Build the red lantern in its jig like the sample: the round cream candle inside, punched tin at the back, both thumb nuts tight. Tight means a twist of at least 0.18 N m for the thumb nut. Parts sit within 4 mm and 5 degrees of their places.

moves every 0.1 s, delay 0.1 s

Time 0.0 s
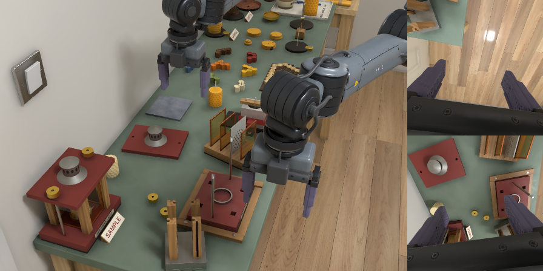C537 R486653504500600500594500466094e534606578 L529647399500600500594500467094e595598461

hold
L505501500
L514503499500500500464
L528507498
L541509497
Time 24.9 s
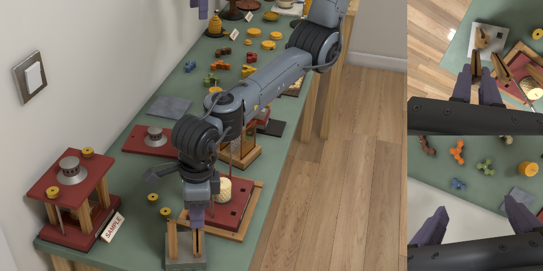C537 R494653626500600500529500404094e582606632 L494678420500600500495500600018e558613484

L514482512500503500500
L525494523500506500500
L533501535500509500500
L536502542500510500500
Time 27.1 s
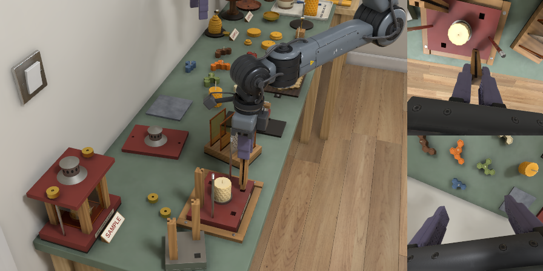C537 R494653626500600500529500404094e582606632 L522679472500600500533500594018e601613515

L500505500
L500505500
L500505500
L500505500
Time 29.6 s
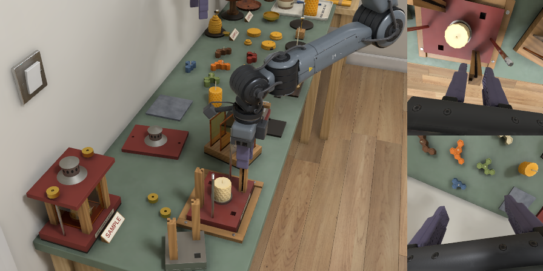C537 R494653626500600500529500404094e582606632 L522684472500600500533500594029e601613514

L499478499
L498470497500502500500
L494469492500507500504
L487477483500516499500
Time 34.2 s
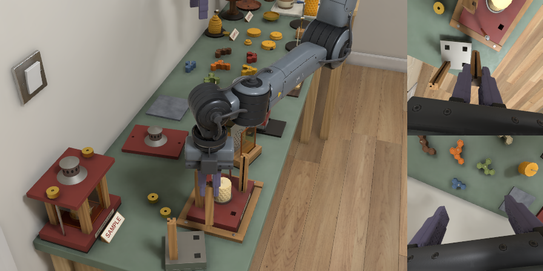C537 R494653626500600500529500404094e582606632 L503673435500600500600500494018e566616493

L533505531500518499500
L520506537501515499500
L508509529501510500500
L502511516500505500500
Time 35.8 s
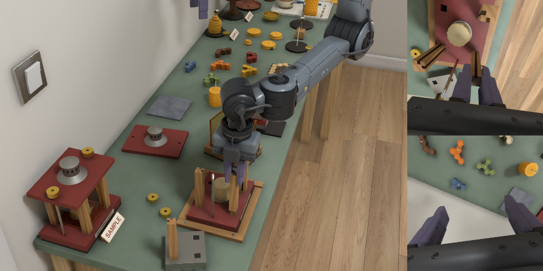C537 R494653626500600500529500404094e582606632 L515681452500600500594500467018e582617505

L499505500
L499505500
L500505500
L500505500
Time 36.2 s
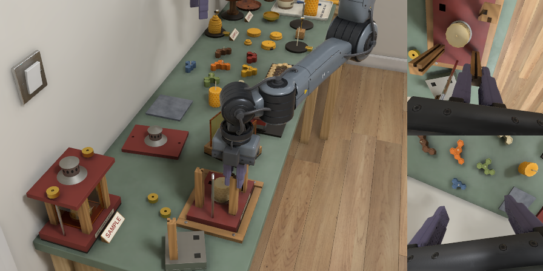C537 R494653626500600500529500404094e582606632 L515684452500600500594500467018e583617503

L500505500
L500503500
hold
hold
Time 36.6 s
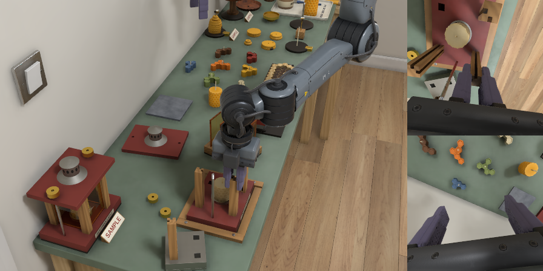C537 R494653626500600500529500404094e582606632 L515685452500600500594500467018e584617502

R500499500 L500500500
hold
hold
hold
L500500500500500500511
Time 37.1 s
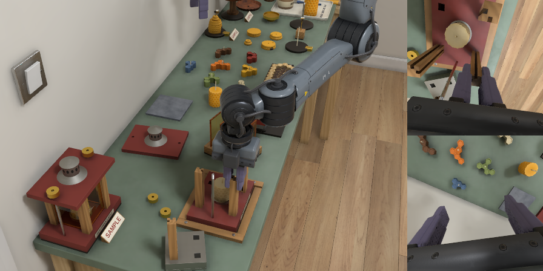C537 R494652626500600500529500404094e582606632 L515685452500600500594500467018e584617502

L500501500
hold
hold
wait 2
L500500500
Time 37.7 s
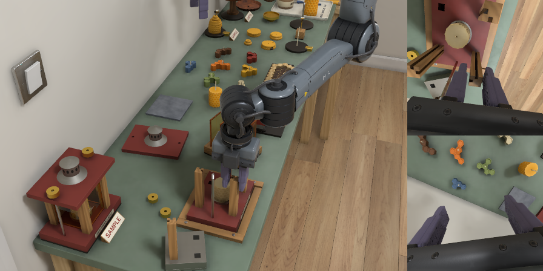C537 R494652626500600500529500404094e582606632 L515685452500600500594500467029e584617502

hold
hold
L500499500
L500495500
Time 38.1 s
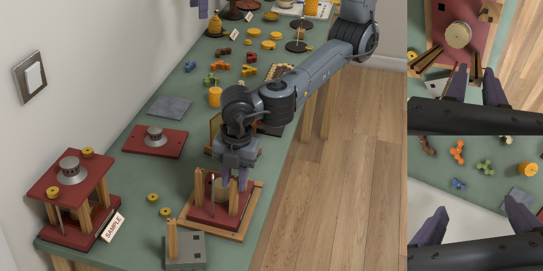C537 R494652626500600500529500404094e582606632 L515685452500600500594500467029e584617502

L500487500
L499479500500501500500
L499474497500504500500
L499477491500511500504
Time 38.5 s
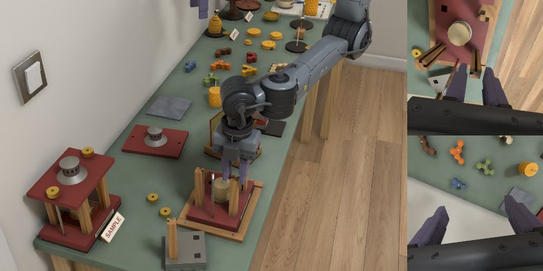C537 R494652626500600500529500404094e582606632 L515678452500600500594500465029e581617506

L498486481500524500500
R500500500 L495494472500537500500
L491499470500545500500
L486501472500548499500
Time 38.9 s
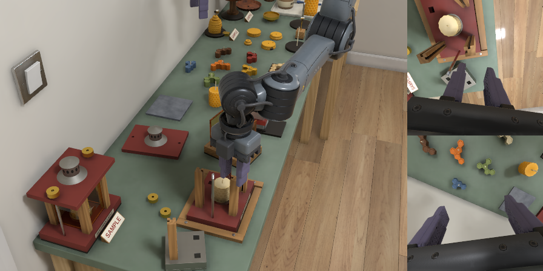C537 R494652626500600500529500404094e582606632 L512673441500600501564501423033e568617503

L482502476499549500500
L478501479499550500500
L476501483500550500500e487492465
L473501485500549500500e489491467
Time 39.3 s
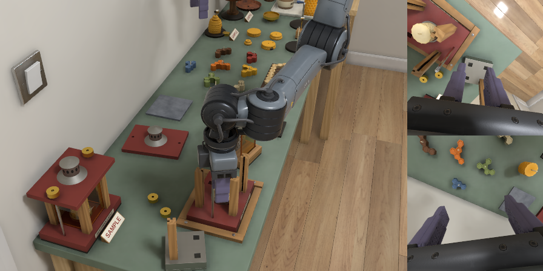C537 R494652626500600500529500404094e582606632 L505674432500600500502500400033e563615490

L473502487500549500500e490489465
L472502487500550500500e489486463
L471501486500550500500e488482460
L472501487500549501500
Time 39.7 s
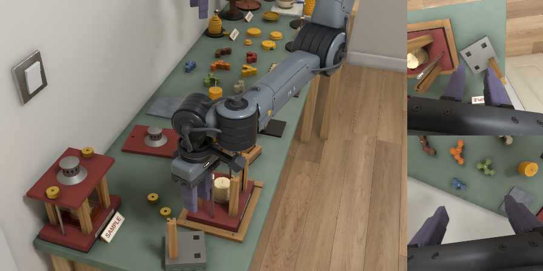C537 R494652626500600500529500404094e582606632 L492675426500600500432500426033e558610474

L474501486500547501500
L479503486500542500500
L486505490500530500500
L492506494500517501500
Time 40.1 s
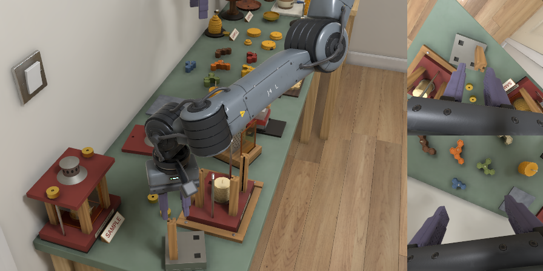C537 R494652626500600500529500404094e582606632 L482676420500600500401500484033e551599457

L497504498500507501500
hold
L500500500500500500500
hold
hold
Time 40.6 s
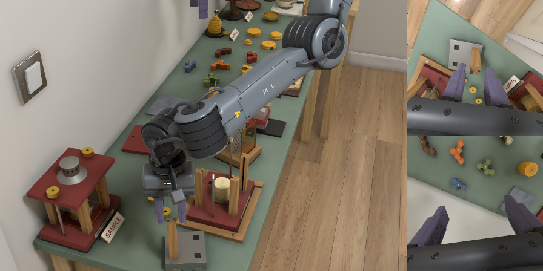C537 R494652626500600500529500404094e582606632 L481677419500600500400500494033e549596454

L500503500
L500507500
L500511500
L500513500
L500513500
